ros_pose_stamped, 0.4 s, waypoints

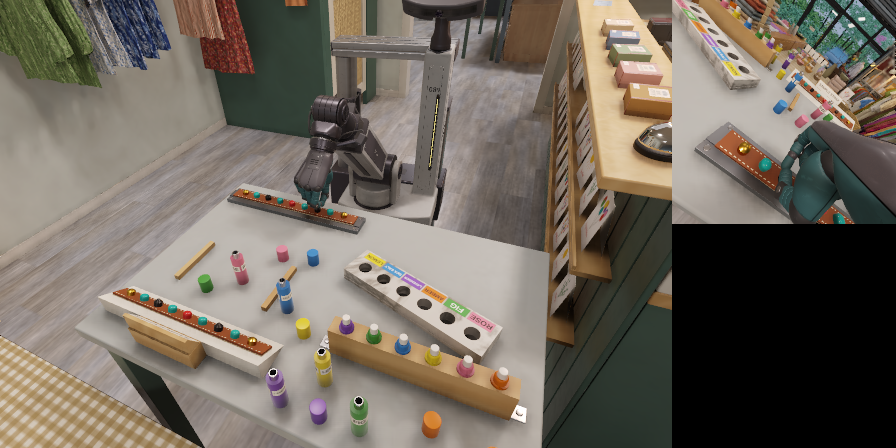R 526 -10 33, 0 1 -100, 100 -10 0, 0, tips 16 42 103, 20 51 102, 7 33 70, -8 29 64, -17 31 57. Base. Camera 1221 309 581, -73 -29 -62, -34 94 -5
pose: {position: {x: 0.5257, y: -0.0096, z: 0.0333}, orientation: {x: -0.741, y: -0.672, z: -0.001, w: 0.003}}
gripper: {position: 0.0000}
thumb: {thumb_x: 0.0160, thumb_y: 0.0418, thumb_z: 0.1026}
index: {index_x: 0.0201, index_y: 0.0513, index_z: 0.1016}
middle: {middle_x: 0.0074, middle_y: 0.0325, middle_z: 0.0702}
ring: {ring_x: -0.0078, ring_y: 0.0288, ring_z: 0.0639}
little: {little_x: -0.0172, little_y: 0.0306, little_z: 0.0568}
base: {forward: 0.0000, left: 0.0000, turn_left: 0.000}

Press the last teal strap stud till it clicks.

pose: {position: {x: 0.5276, y: 0.0111, z: 0.0229}, orientation: {x: -0.740, y: -0.672, z: -0.001, w: 0.003}}
gripper: {position: 0.0003}
thumb: {thumb_x: 0.0180, thumb_y: 0.0478, thumb_z: 0.1004}
index: {index_x: 0.0211, index_y: 0.0463, index_z: 0.0986}
middle: {middle_x: 0.0073, middle_y: 0.0325, middle_z: 0.0708}
ring: {ring_x: -0.0086, ring_y: 0.0290, ring_z: 0.0625}
little: {little_x: -0.0162, little_y: 0.0308, little_z: 0.0578}
base: {forward: -0.0001, left: 0.0001, turn_left: 0.000}
